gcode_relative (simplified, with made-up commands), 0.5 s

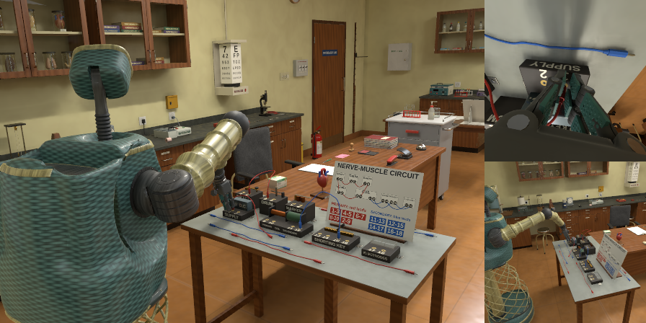R 931 72 66, 28 -14 -95, 43 90 0, 11. Base. Camera -901 -941 817, 87 44 -24, 44 -90 -4

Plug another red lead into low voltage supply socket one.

G91 G1 X0.5 Y0.2 Z-2.3 A-0.6 B-0.1 C0.1 S0.0
